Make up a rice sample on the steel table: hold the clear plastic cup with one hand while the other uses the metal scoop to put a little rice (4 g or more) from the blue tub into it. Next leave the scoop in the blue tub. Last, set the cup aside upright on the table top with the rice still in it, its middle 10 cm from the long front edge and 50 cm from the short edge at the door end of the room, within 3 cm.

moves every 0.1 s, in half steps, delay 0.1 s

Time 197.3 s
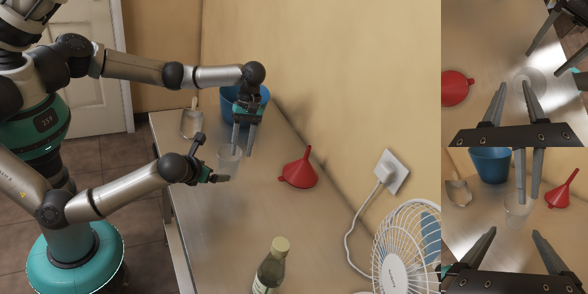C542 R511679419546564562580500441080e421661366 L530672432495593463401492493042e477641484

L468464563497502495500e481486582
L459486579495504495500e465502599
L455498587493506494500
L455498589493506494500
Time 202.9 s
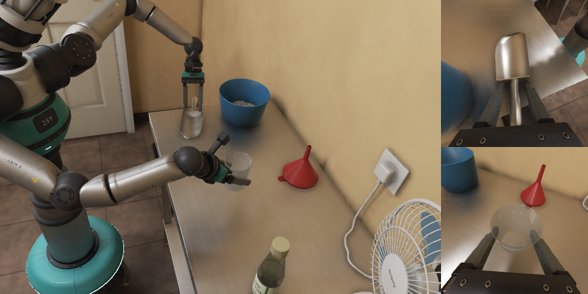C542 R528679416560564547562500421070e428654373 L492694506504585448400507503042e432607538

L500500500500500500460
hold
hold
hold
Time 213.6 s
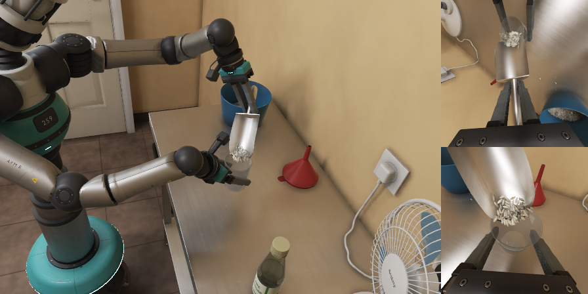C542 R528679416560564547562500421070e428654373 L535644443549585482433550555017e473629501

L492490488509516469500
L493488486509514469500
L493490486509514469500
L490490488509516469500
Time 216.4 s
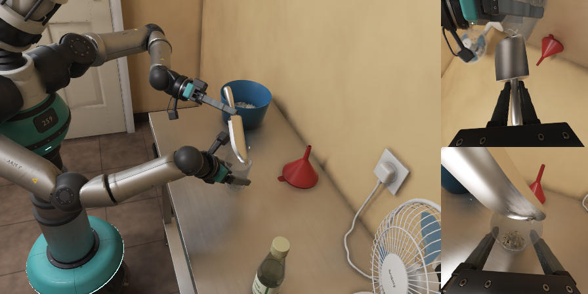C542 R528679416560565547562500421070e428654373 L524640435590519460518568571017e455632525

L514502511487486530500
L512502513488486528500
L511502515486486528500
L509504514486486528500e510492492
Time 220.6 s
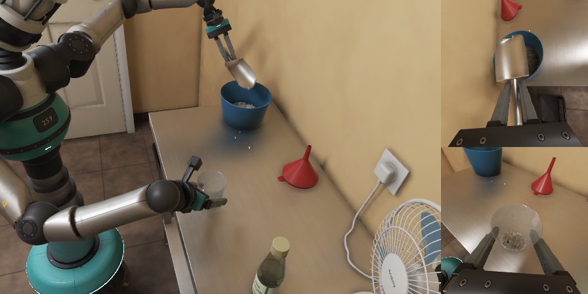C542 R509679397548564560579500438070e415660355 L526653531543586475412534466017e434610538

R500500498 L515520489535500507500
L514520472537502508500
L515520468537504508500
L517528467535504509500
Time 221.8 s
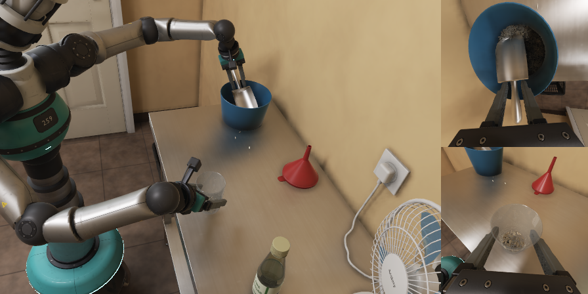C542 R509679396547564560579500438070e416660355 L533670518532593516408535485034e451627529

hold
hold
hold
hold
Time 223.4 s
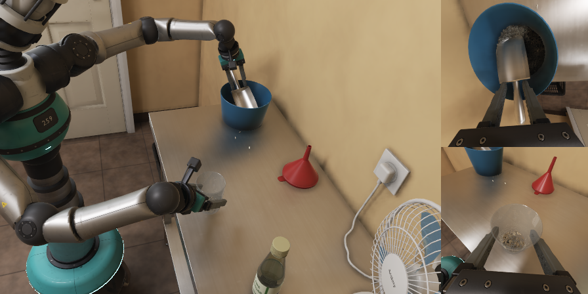C542 R509679396547564560579500438070e416660355 L533670518532593516408535485034e451627529

hold
hold
hold
hold
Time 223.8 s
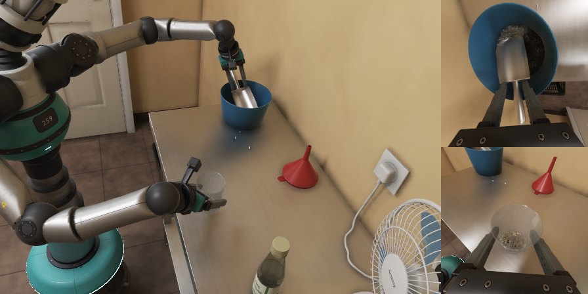C542 R509679396547564560579500438070e416660355 L533670518532593516408535485034e451627529

hold
hold
hold
hold
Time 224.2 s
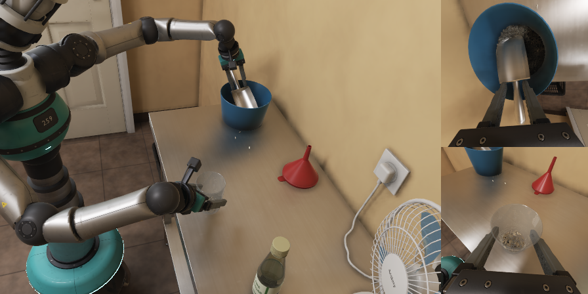C542 R509679396547564560579500438070e416660355 L533670518532593516408535485034e451627529

hold
hold
hold
hold
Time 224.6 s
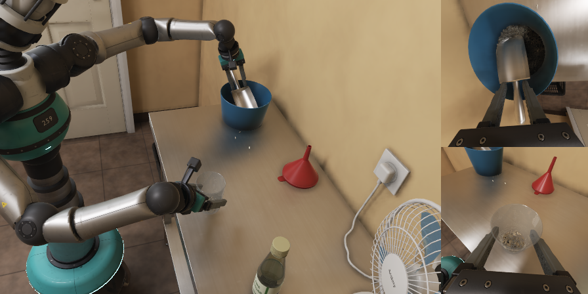C542 R509679396547564560579500438070e416660355 L533670518532593516408535485034e451627529

hold
hold
hold
hold
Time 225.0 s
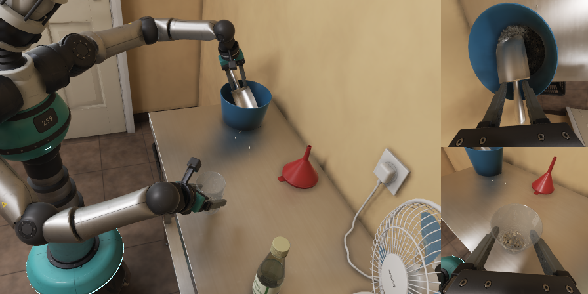C542 R509679396547564560579500438070e416660355 L533670518532593516408535485034e451627529

hold
hold
hold
hold
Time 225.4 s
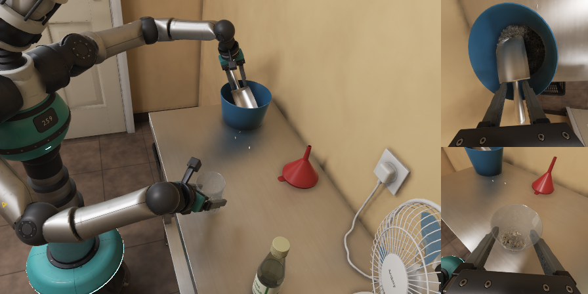C542 R509679396547564560579500438070e416660355 L533670518532593516408535485034e451627529

hold
hold
hold
hold
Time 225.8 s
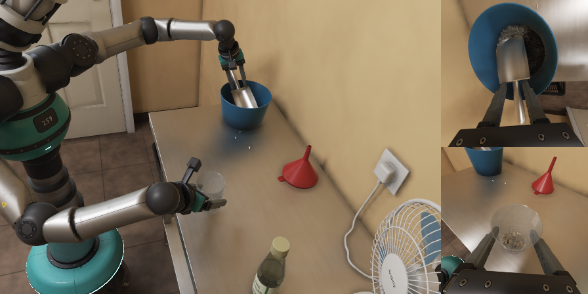C542 R509679396547564560579500438070e416660355 L533670518532593516408535485034e451627529

hold
hold
hold
hold
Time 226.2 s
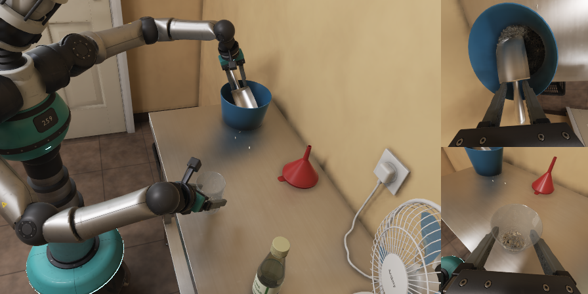C542 R509679396547564560579500438070e416660355 L533670518532593516408535485034e451627529

hold
hold
hold
hold
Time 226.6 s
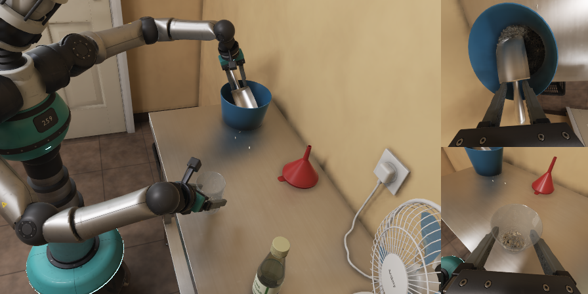C542 R509679396547564560579500438070e416660355 L533670518532593516408535485034e451627529

hold
hold
hold
hold
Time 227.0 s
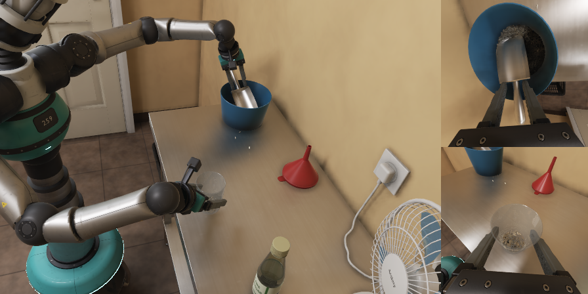C542 R509679396547564560579500438070e416660355 L533670518532593516408535485034e451627529

hold
hold
hold
hold
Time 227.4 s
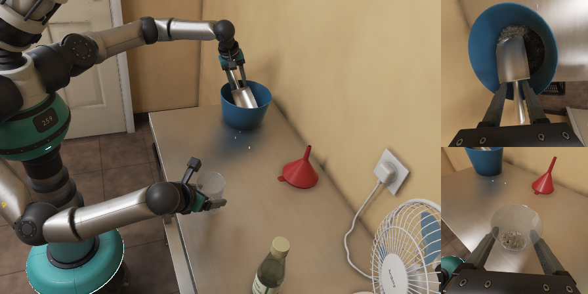C542 R509679396547564560579500438070e416660355 L533670518532593516408535485034e451627529

hold
hold
hold
hold
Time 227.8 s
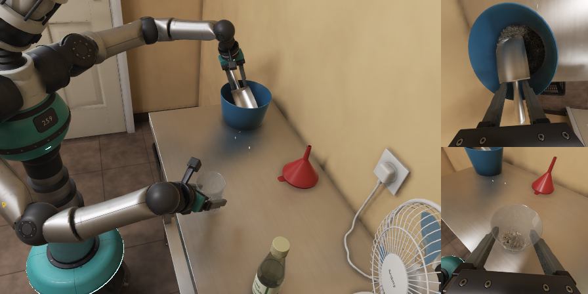C542 R509679396547564560579500438070e416660355 L533670518532593516408535485034e451627529

hold
R500504500 L492480500
R500508500 L483458503
R498512500 L474436505498498500500
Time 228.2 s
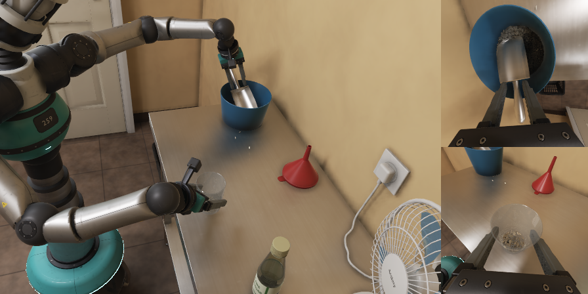C542 R509680396547564560579500438070e415660355 L532666518533593516408535485034e450625530

R500512500 L471430502494494501500
R500512500 L473436494484488501500
R500512500 L474450486476482499500
R500512500 L478460487473478500500
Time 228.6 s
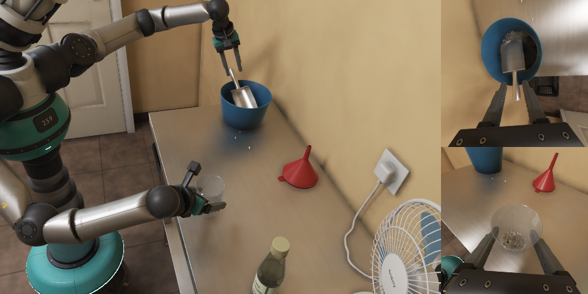C542 R509683396547564560579500438070e415661356 L526653517532594508409533473034e447620532

R500512500 L481464486471476500500
R500514500 L481468484471476500500
R498512500 L479466485471478500500e481482510
R500510500 L481466484471478500500
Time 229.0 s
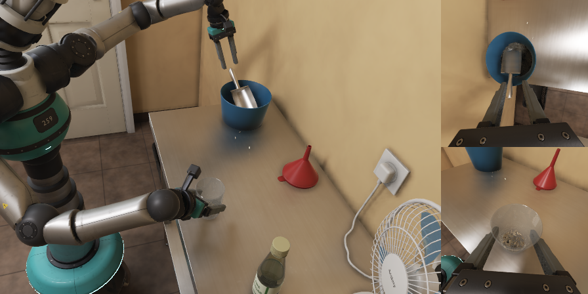C542 R509686396547564561579500438070e414662356 L521645514532595494416525452034e443616534

R502508498 L485468485474478499500
R500504500 L486474487478482499500
L488480491484488501500
R500502500 L495488497492494500500
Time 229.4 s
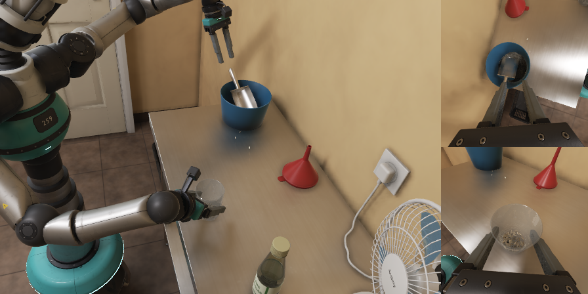C542 R509687396547564560579500438070e414663356 L518639512534592482424516437034e439613536

hold
hold
hold
hold
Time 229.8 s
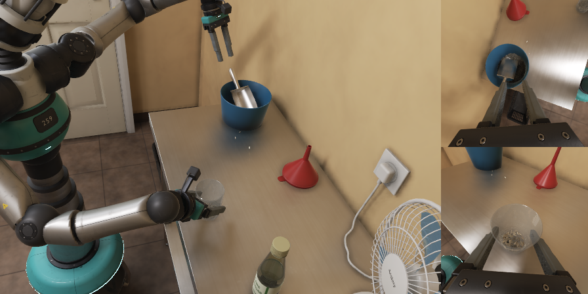C542 R509687396547564560579500438070e414663356 L518639512534592482424515437034e439613536

R500502500500500500510
hold
hold
hold
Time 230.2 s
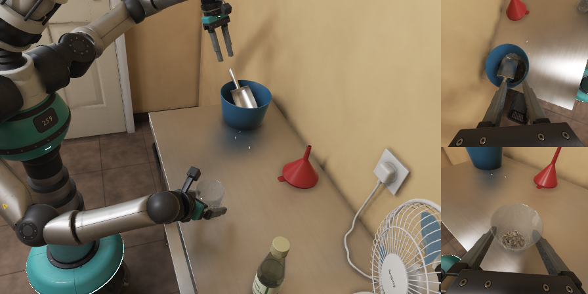C542 R509687396547564560579500438080e414663356 L518639511534592482424515437034e439613536

R495496493
R486492481
R476486468
R468480460
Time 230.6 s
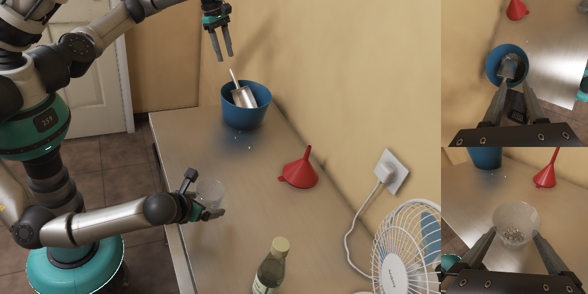C542 R506685393548564560579500438080e412663353 L518639511534592482424515437034e439613536

R465470454
R463458451
R465450454
R466448456
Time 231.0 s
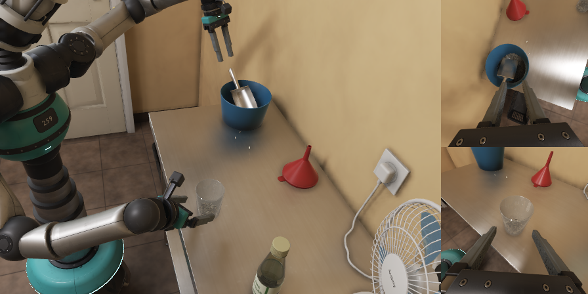C542 R498677383548564560579500438080e406662346 L518639511534592482424515437034e439613536

R473454464
R481468473
R489480485
hold
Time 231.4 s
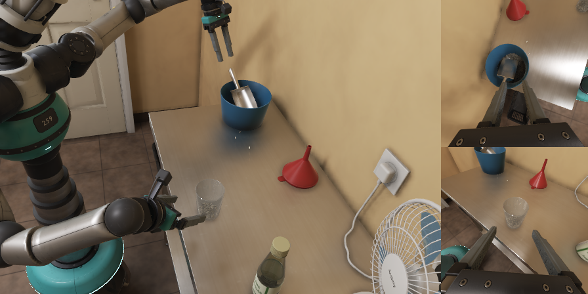C542 R493670377547564560579500438080e403659342 L518639511534592482424515437034e439613536

hold
hold
hold
hold
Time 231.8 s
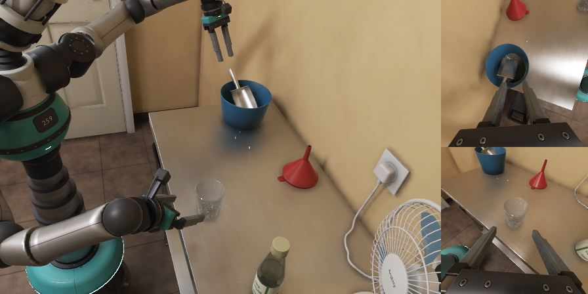C542 R493669377547564560579500438080e403659342 L518639511534592482424515437034e439613536

hold
hold
hold
hold
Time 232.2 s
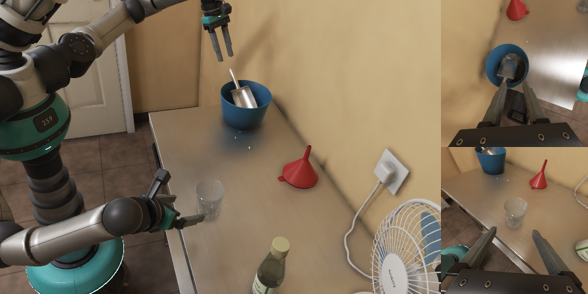C542 R493669377547564560579500438080e403659342 L518639511534592482424515437034e439613536

done
